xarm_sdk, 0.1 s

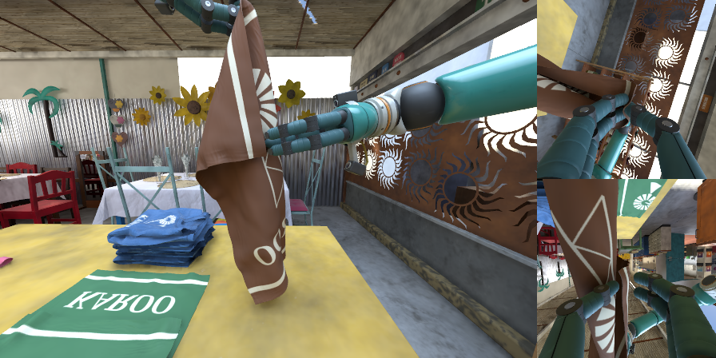R 475 -12 1107, -13 96 -23, -99 -13 -1, 19, tips 0 -19 145, 12 18 146, -12 17 146. L 514 44 1302, 28 -89 -37, 25 -30 92, 0, tips 0 3 146, 12 -5 147, -12 -5 148. Base. Head 0 10. Camera 201 0 1098, 98 0 -17, 0 -100 0
right.set_servo_cartesian([474.8, -11.7, 1107.2, -178.0, 76.5, -80.5])
right.set_gripper_position(131)
right.move_thumb(0.0, -18.9, 145.4)
right.move_index(11.5, 17.8, 146.3)
right.move_middle(-11.5, 17.3, 146.2)
left.set_servo_cartesian([514.1, 44.1, 1302.1, 111.9, 7.8, 20.8])
left.set_gripper_position(0)
left.move_thumb(0.0, 2.8, 145.7)
left.move_index(11.5, -5.3, 147.1)
left.move_middle(-11.5, -4.9, 147.9)
base.move(0.0, 0.0, 0.0)
head.move(0.0, 9.9)

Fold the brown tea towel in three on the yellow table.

right.set_servo_cartesian([481.9, -11.7, 1108.0, -178.0, 76.5, -80.5])
right.set_gripper_position(130)
right.move_thumb(0.0, -18.8, 145.0)
right.move_index(11.5, 17.6, 146.5)
right.move_middle(-11.5, 17.7, 146.3)
left.set_servo_cartesian([514.0, 44.1, 1302.2, 111.9, 7.8, 20.7])
left.move_thumb(0.0, -23.6, 128.5)
left.move_index(11.5, 15.4, 135.6)
left.move_middle(-11.5, 18.6, 135.1)
base.move(0.0, 0.1, 0.0)
